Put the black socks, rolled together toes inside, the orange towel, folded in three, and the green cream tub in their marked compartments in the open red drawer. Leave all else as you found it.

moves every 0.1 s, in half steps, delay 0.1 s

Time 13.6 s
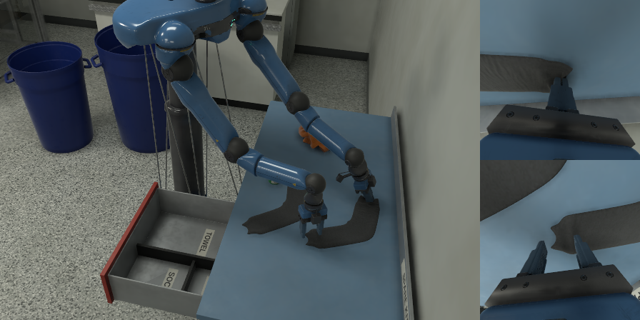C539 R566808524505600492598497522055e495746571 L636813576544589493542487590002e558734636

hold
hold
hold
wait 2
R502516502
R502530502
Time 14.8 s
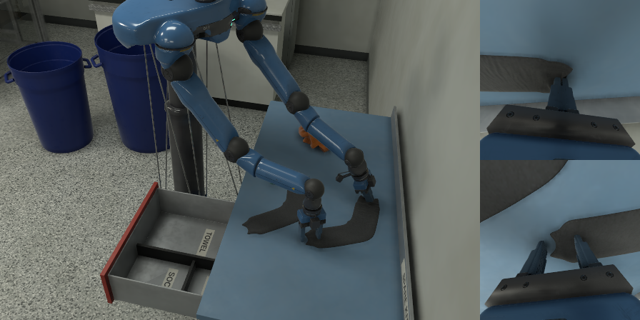C539 R566814525506600492598496522047e496746571 L635813576544589493542487590002e558734635

R518510502501500494480
R523508504
R521508504500500500490
R521508504499500506490
R514508502497502512495
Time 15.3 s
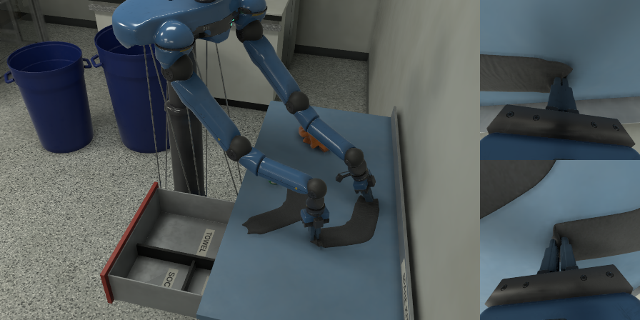C539 R571814526508599493597494522009e498744571 L635813576544590493542487590002e558734636

R510508503497500510500
R506508501497500508500
R504508500499500506500
R502508500499500506500
hold
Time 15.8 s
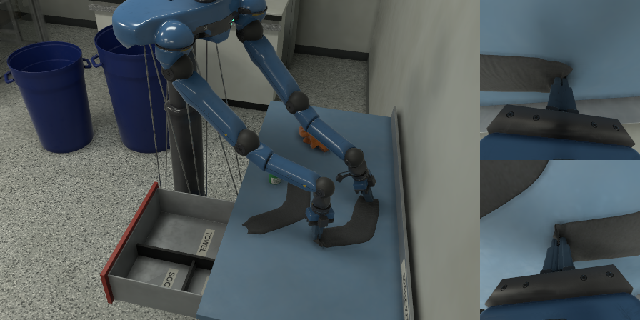C539 R572814526500600491598502522004e505736569 L635813576544590493542487590002e558734636

hold
hold
R496484500500500502500 L497486506500498502500
R490458503500498504500 L491460509496498504500
R486442504498498504500 L487444509495498507500
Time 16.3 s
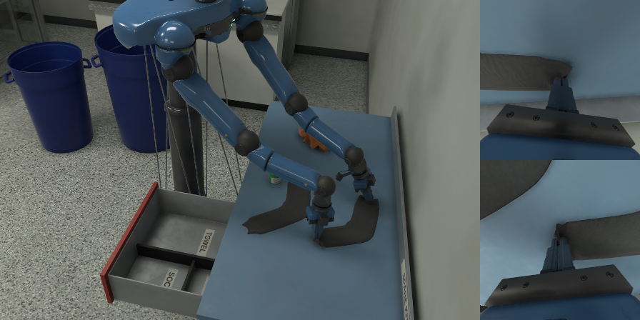C539 R572811526498600491598504522004e505737570 L635810577543590493541488590002e557737637

R477430507498498504500 L473432513495496507500
R465420508498496502500 L460422519497494506500
R453424509498494500500 L446426524499494508500
R445436510500494500500 L437436529501494508500
R437456511498492498500 L427456532501492508500
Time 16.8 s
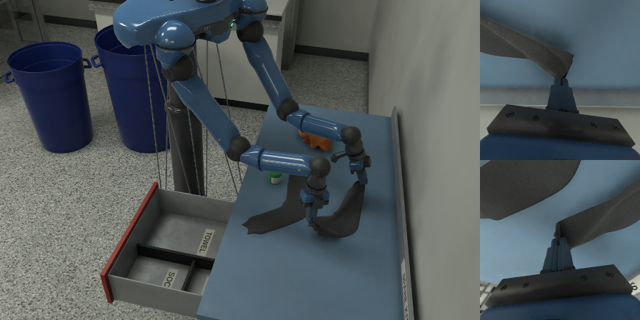C539 R563792529497599489596506526004e497746573 L624791582537592491538494592002e550748645

R431476514494490497500 L420474537501490508500
R425490516493490495500 L412488540499490508500
R421496517491492491500 L408498542497488508500
R419498517491492491500 L406502543497488508500
R421500517491490491500 L406502543497490508500
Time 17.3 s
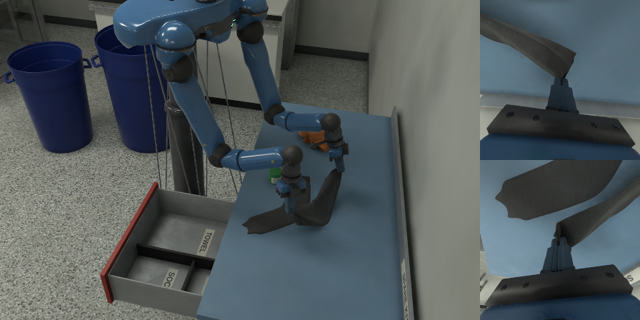C539 R543787533505598483594502534004e480760581 L601786593531595492529498596002e538759654

R423502515491490491500 L408502540497490508500
R423502515491490493500 L410504540497488506500
R447500512493494495500 L437502529496492504500
R481500506 L475502513
R498500500
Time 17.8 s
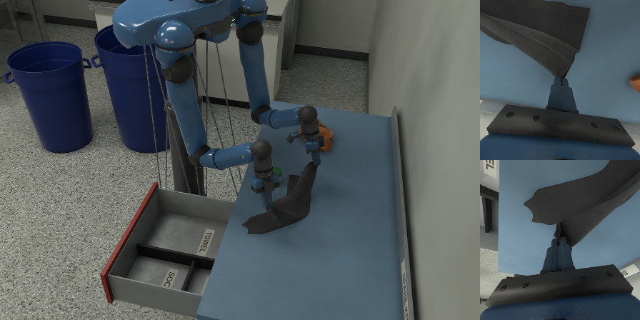C539 R525786537514596476591497541004e460769591 L580786602527596491522503598002e525767666

hold
L502500498
hold
hold
R496500500500498500500 L496496500
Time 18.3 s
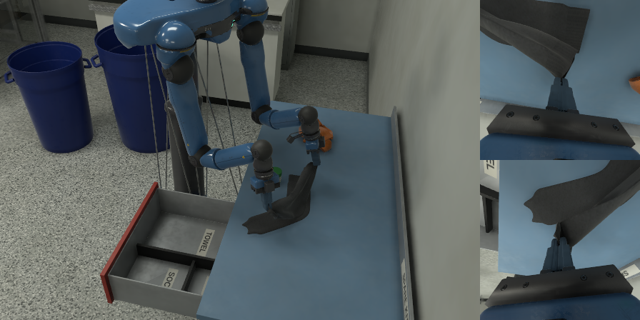C539 R525787537513596476591498541004e460769591 L580786602526596491522503598002e524767666

hold
L500500500
R502500500
hold
hold
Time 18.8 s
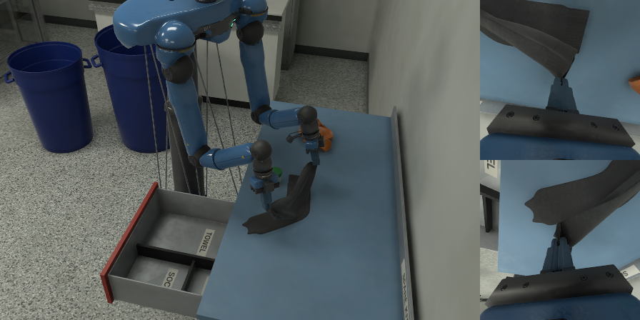C539 R525787537513596476591498541004e460769591 L580786602527596491522503598002e524767666

R481526506505500508500 L480528516505498508500
R461554510509498513500 L461554532508496513500
R457562513512496515500 L460562535509496513500
R463560512509496513500 L463560528509498511500
R473558507507498511500 L470558521507498511500
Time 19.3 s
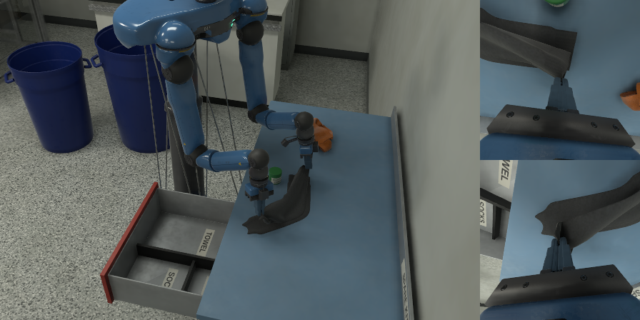C539 R517798539505599483590503543004e456770593 L573797608519598498520499598002e521769671

R478554504507498507500 L477556515507498511500
R482552504507498507500 L483554510509498509500
R484550504505500506508 L483548510509498507510
R488528499502500504500 L489528509
R489506495500500500520 L497508510500500502522
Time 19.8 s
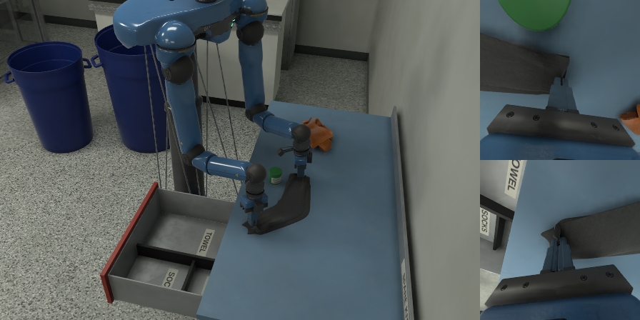C539 R512813540498599489589507544004e453770596 L567812612510599505518493598002e518770674

R489498495 L501498512
R490492497500500500528 L503490512498500500514
R494464497501498494500 L503462510492500499500
R496440498504498485516 L503434510483500496500
R496444498506500483500 L503424526479500490500
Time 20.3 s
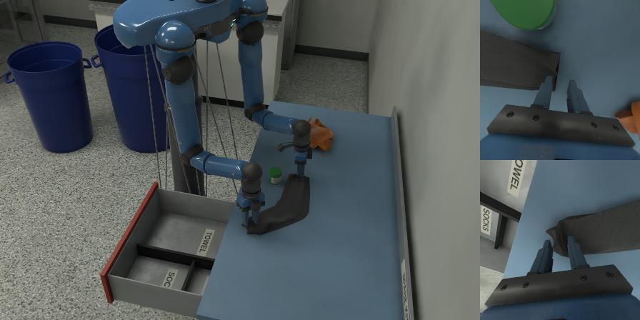C539 R510807539502599490589503545038e451771596 L567806615510599500518498598031e517770677

R496460498506500483515 L505424546480500486500
R496472498504498485500 L509428559484498486500
R494482499505498487500 L512440569488498485500
R498492498503500492500 L515466583495496491500
L516492593502492496503
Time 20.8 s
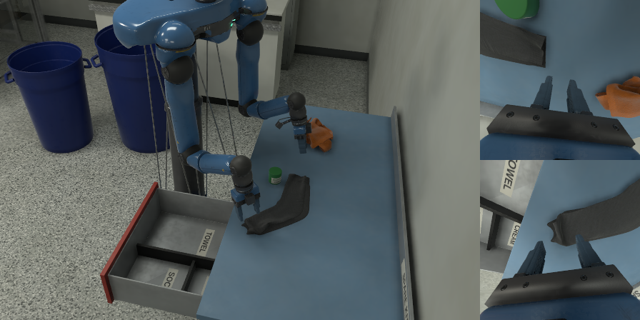C539 R508798538516599495588488546060e450771596 L570788630522596485518511598031e510771688

R500500500 L517502599506490499500
L517504601508490499500
L515504601508490499500
L515502601508490499500
L517502601508490499500
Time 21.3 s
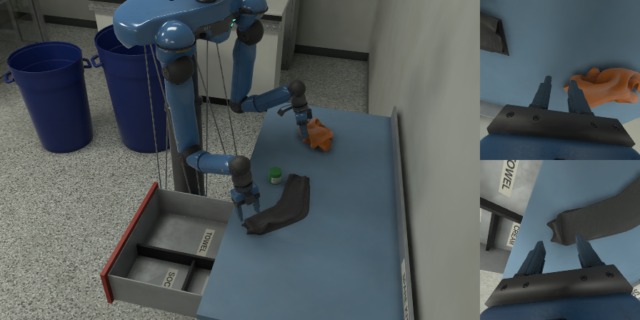C539 R508798538517599495588487545060e449771596 L574788657524597491509507599034e499771694

L517502601508490499500
L517504601508490499500
L517504601506490499503
L517502601506492499500
L515502595508492499500
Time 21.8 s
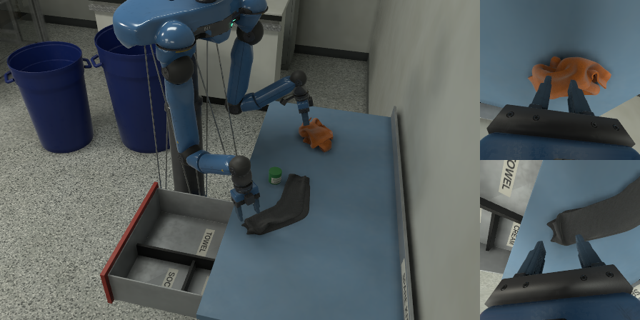C539 R508798538516599495588487545060e449771596 L579788685526597498501502600034e494770691

L509502559
hold
hold
hold
hold
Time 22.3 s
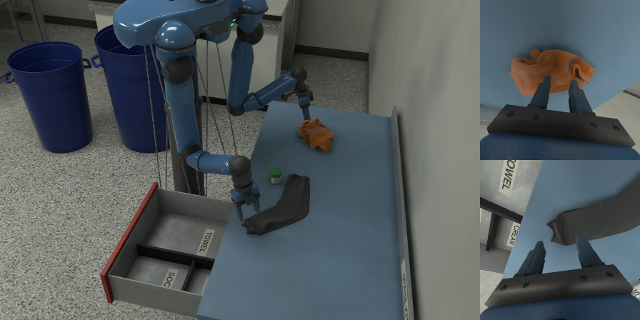C539 R508798538516599495588488545060e449771596 L581788695526597502498499600037e496771688

hold
hold
hold
L504502502
hold
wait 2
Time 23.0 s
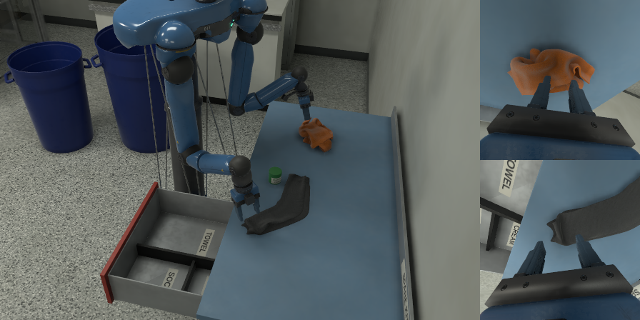C539 R508798538516599495588488545060e449771596 L581789695526597502498499600037e496771688

R498538500509500511506
R498576498516500520500
R500576498512500515500
R500560498503500506487
R504532504500500500500
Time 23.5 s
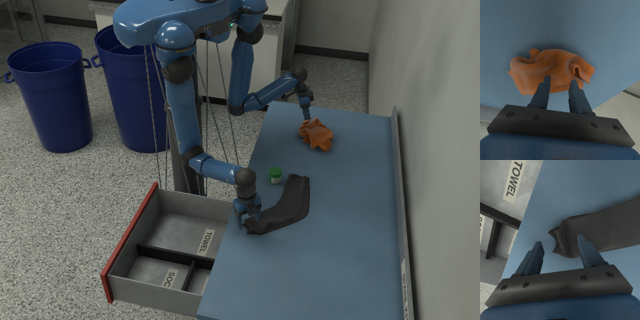C539 R508811538507600503589493545066e452770594 L581789695526597502498499600037e496771688

R509508509502500496472
R515506510505500491500
R519506510505500491471
R521506510
R519506510500500500490
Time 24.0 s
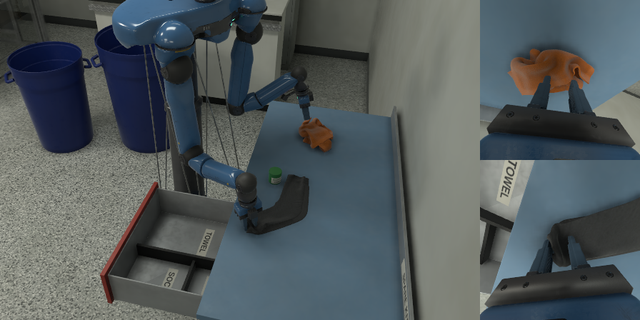C539 R510814539509599505589490544025e452770594 L581789695526597502498499600037e496771688

R515504508495500509490
R513502507492500517493
R509504505490500521494
R506504503490500519500
R502504504492500519500
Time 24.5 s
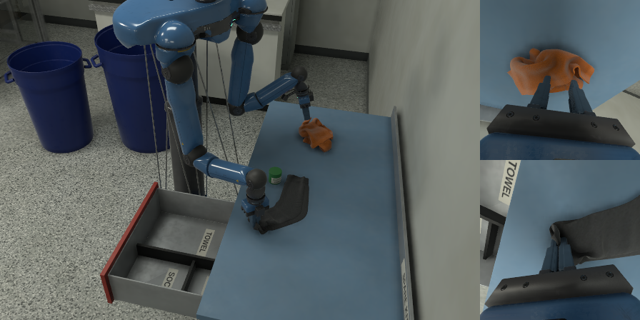C539 R514814541499600499589501545006e456770593 L581789695526597502498499600037e496771688

R500502502490500517500
R504488504479502514500
R509472507469502511490
R517466508465504510500
R521468512465506510500
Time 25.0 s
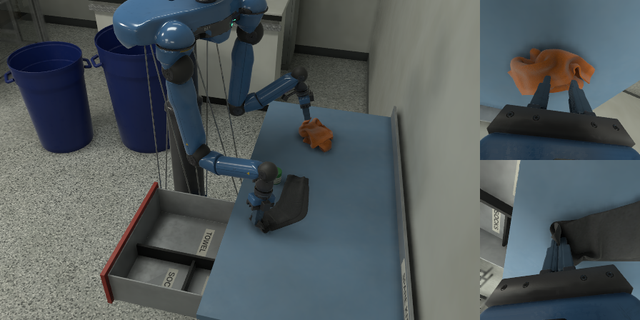C539 R516811542484597482588522541004e458769594 L581789695526597502498499600037e496771688

R528480515467508512500
R534494518469510513500
R542514519474510519500
R542528519478510523510
R526518513487506513508
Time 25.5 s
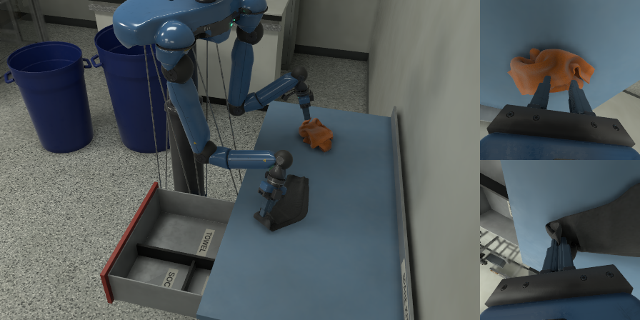C539 R524808546469584456586544525004e467768596 L581789695526597502498499600037e496771688

R504502504496502502520
R494494499
R494490499500500496520
R515478508503496488500
R534468516508492479511
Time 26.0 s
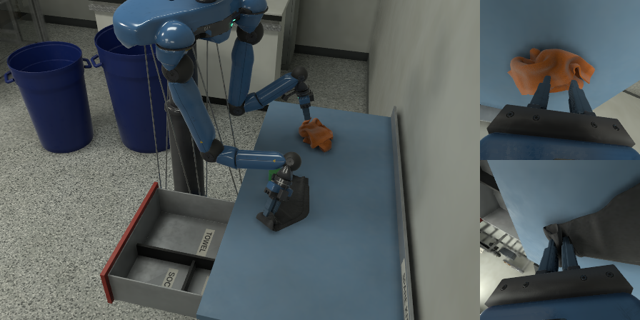C539 R527809548464580452585550519020e471766596 L581789695526597502498499600037e496771688

R528466515513490474500
R511468507519490474506
R494472497521490475500
R485474490522488477506
R479480488524488479500
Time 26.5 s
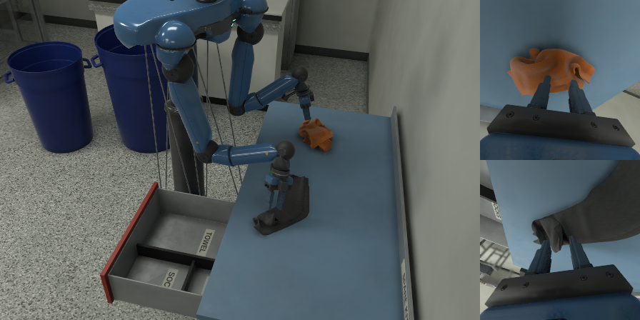C539 R532800550488592462591526532037e466768596 L582789695526597502498499600037e496771688

R477486489526490481505
R472494485526492481500
R468500483526494481505
R468502483528494483500
R468502485526492483500
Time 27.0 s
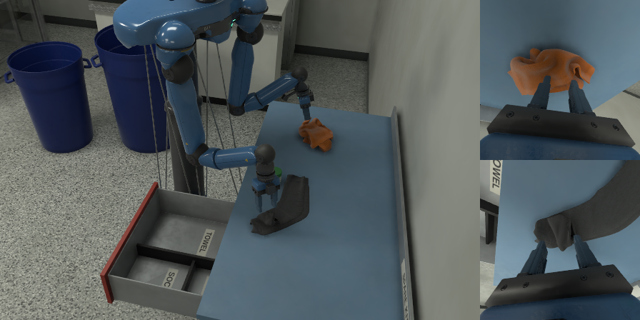C539 R525797546509599485590498543053e457770595 L581789695526597502498499600037e496771688

R481500490515496490500
hold
R500500500500500500500
hold
hold
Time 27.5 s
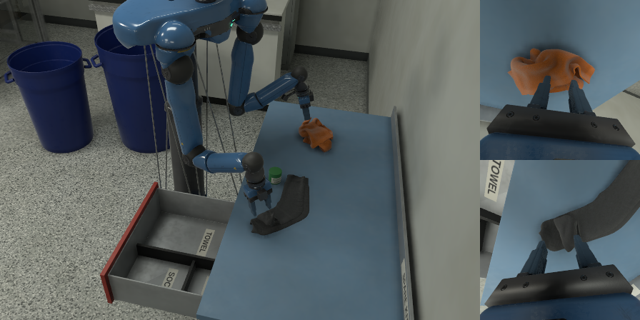C539 R520797544518598498588485545053e454770594 L581789695526597502498499600037e496771688

R494534483505490509531
R490566467508480519537
R493572471506482515500
R498562484503490508520
R500540496
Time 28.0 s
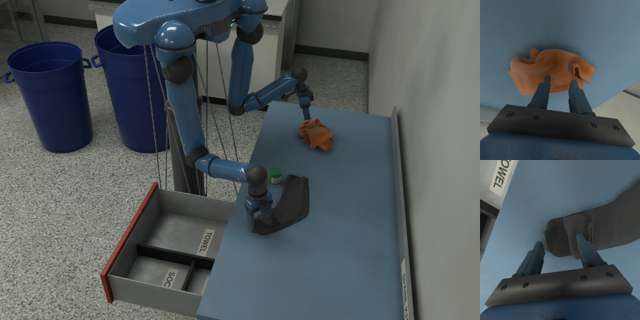C539 R519809539508600504584491554072e457769590 L581789695526597502498499600037e496771688

R500518502500500500478
R503510506500500498500
R509510507502500498463
R511508509504500498500
R513508509506500495479
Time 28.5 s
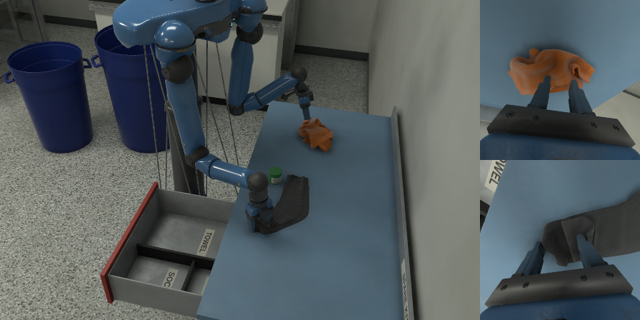C539 R520814540508600505583491555058e458769590 L581789696526597502498499600037e496771688

R511508509506500495500
R509508509506502495486
R511508509505502491500
R511508509507500489475
R513508511512500485500
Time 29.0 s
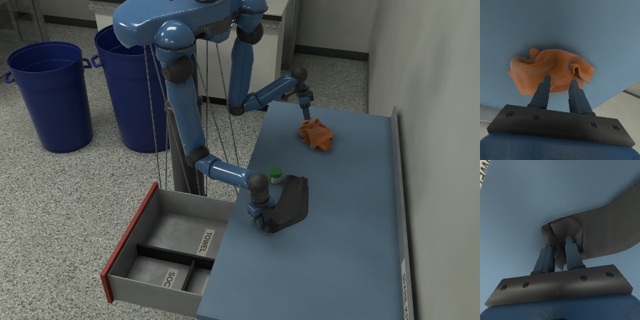C539 R523814542515598509582483554024e457769590 L581789695526597502498499600037e496771688

R511510509514500482500
R507508507504500498500
R507508507492500517500
R509506507483500528500
R507504507479500530500
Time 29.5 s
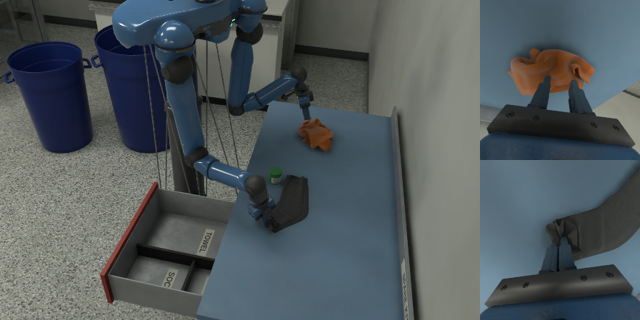C539 R526814543519597513581477554007e457769590 L581789695526597502498499600037e496771688

R505504506481500528500
R502504504483500528500
R500504502485500526500
R500504502488502519500
R500506502493502513500
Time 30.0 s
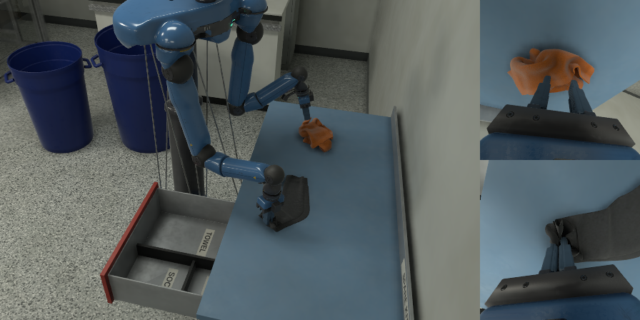C539 R527813544494600495583508556006e465767590 L581789695526597502498499600037e496771688

hold
hold
hold
hold
R500496502489500505500
R502486504475502511500
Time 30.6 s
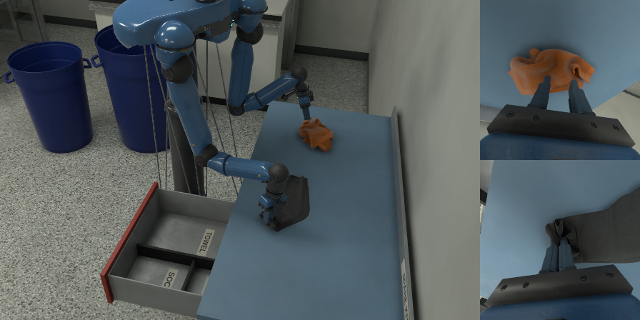C539 R527813544489599492583514555006e466767589 L581789695526597502498499600037e496771688

R505478506469504513500
R505474506469504513500
R505474506471504511500
R507476505471504511500
R509480505469506509500
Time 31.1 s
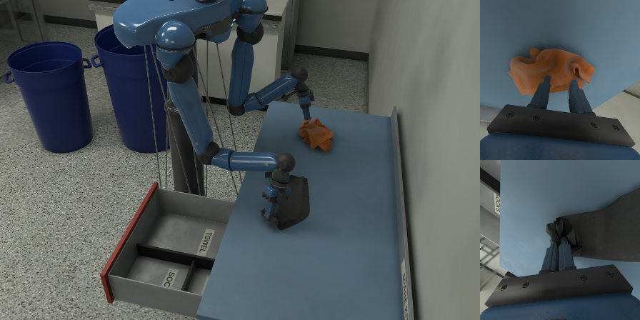C539 R528807545477592467581536546006e468767594 L581789695526597502498499600037e496771688

R511482509468508506500
R513484511470508505500
R518486514472508505500
R529500523481506506500
R540516530491504509500
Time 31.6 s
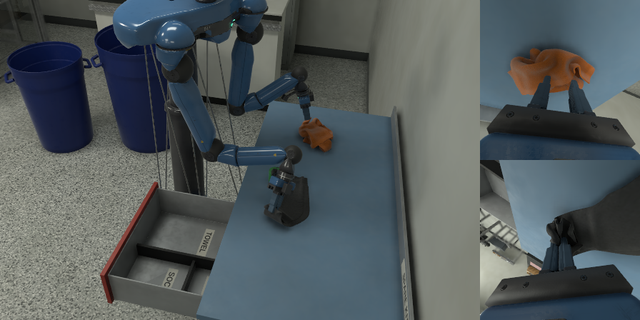C539 R532802548468577445581552527006e473766597 L581789695526597502498499600037e496771688

R544528533502500516500
R540534530510498519510
R522520518507498511506
R505502506502500500518
R496494498497500494500
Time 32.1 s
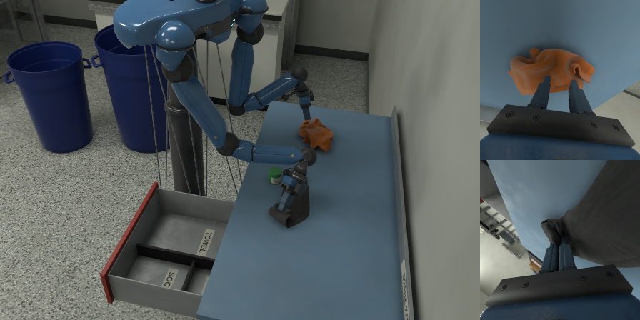C539 R542808555459572445573562527014e487759598 L582789695526597502498499600037e496771688

R496490498497500492510
R513480511504496485500
R531470523510494479503
R526470519516492478500
R513472509520490478505
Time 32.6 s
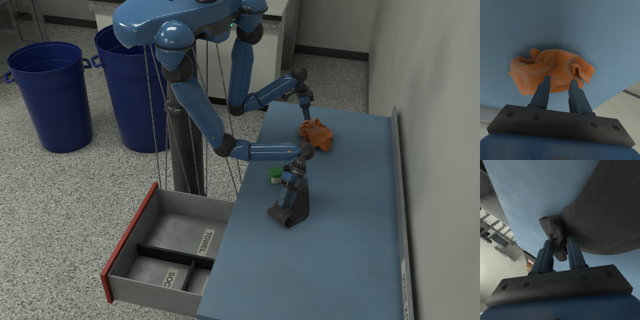C539 R545804557469578446580553530029e484761599 L581789695526597502498499600037e496771688

R500474498522490477500
R489478493524488479504
R485480492524488479500
R485482490524490479506
R482488486526490481500 L500500500
